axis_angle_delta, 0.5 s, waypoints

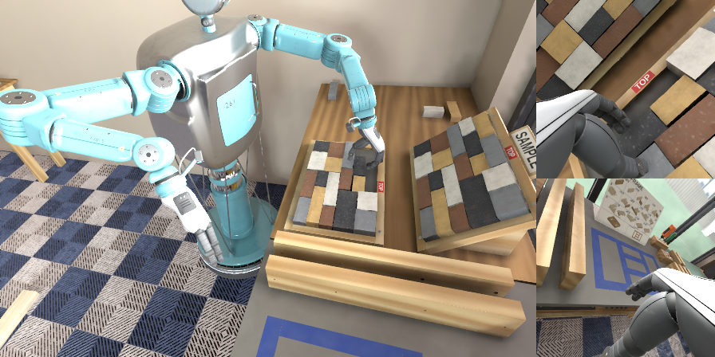R 380 -475 164, 0 0 -100, 91 -42 0, 96, tips 15 -12 123, 21 106 124, 4 106 125. L 560 73 45, -39 -10 -92, -89 -22 40, 51, tips 15 -14 124, 21 -80 126, 4 -80 126. Base. Camera 763 -730 715, -44 60 -67, 85 51 -10

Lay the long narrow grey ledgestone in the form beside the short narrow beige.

right position: 0.0 0.0 0.0
left position: -4.4 7.8 3.1; rotation: 0.26 -0.96 0.13 3.7; gripper: 5.8; thumb: 0.0 0.4 0.0; index: 0.0 -0.3 0.0; middle: 0.0 -0.3 0.0
base: 0.0 0.0 0.0
